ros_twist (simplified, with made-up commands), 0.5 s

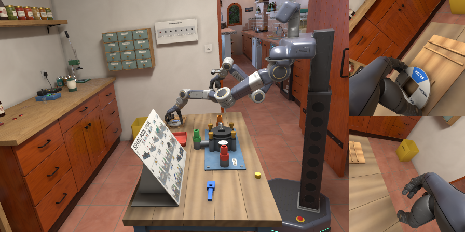R 516 -71 169, 0 0 -100, 86 -51 0, 35, tips 15 22 124, 24 72 126, 6 72 125, -9 40 66, -22 39 60. L 735 170 21, 0 0 -100, -100 5 0, 93, tips 15 7 124, 24 -101 125, 6 -101 126, -10 -40 59, -21 -40 54. Base. Camera -44 1603 659, 45 -83 -34, -89 -44 -10

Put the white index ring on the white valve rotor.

right_twist: {linear: {x: 0.000, y: 0.000, z: 0.000}, angular: {x: 0.00, y: 0.00, z: 0.00}}
right_gripper: {position: 0.035}
right_thumb: {thumb_x: 0.000, thumb_y: 0.000, thumb_z: 0.000}
right_index: {index_x: 0.000, index_y: 0.000, index_z: 0.000}
right_middle: {middle_x: 0.000, middle_y: 0.000, middle_z: 0.000}
right_ring: {ring_x: 0.000, ring_y: 0.000, ring_z: 0.000}
right_little: {little_x: 0.000, little_y: 0.000, little_z: 0.000}
left_twist: {linear: {x: -0.113, y: 0.065, z: 0.120}, angular: {x: 0.00, y: 0.00, z: -0.40}}
left_gripper: {position: 0.079}
left_thumb: {thumb_x: 0.000, thumb_y: 0.000, thumb_z: 0.000}
left_index: {index_x: 0.000, index_y: 0.000, index_z: 0.000}
left_middle: {middle_x: 0.000, middle_y: 0.000, middle_z: 0.000}
left_ring: {ring_x: -0.002, ring_y: -0.003, ring_z: -0.003}
left_little: {little_x: -0.001, little_y: -0.003, little_z: -0.006}
cmd_vel: {linear: {x: 0.000, y: 0.000}, angular: {z: 0.000}}
